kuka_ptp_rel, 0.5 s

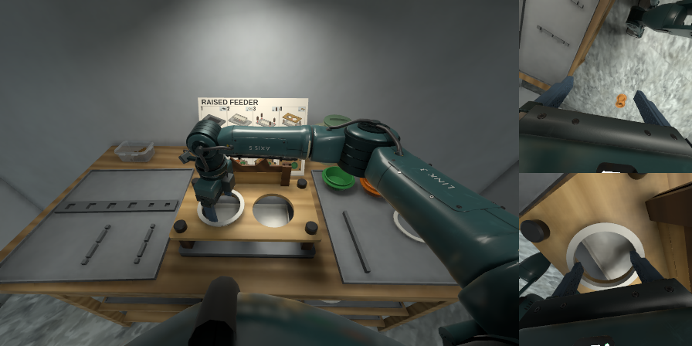R joints 83 7 -89 83 -97 90 11, 452 36 123, 0 -1 -100, 90 -43 1, 85. L joints 108 105 -79 132 106 -113 131, 239 411 277, 1 0 -100, -98 -18 -1, 110. Torso joints 400. Base. Head -10 42. Camera 112 -14 534, 73 -12 -67, -17 -99 0

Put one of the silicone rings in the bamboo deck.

R: PTP_REL {A1 -1.04, A2 -0.12, A3 -0.77, A4 -0.51, A5 -0.89, A6 -1.06, A7 -0.26}
R: GRIP(97.6)
